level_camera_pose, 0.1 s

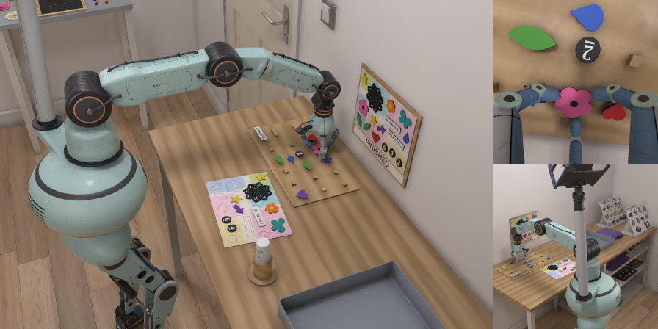R 235 1153 1428, 0 100 1, -4 -1 100, 53, tips 0 -34 136, 30 17 136, -30 17 137. Base. Camera 1968, -1 65 76, 100 1 0
R559788607500600501496499600053t500500500i500500500m500500500 B500500500

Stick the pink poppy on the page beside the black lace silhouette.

R559788607500600501496499600043t500504497i493496496m508496496
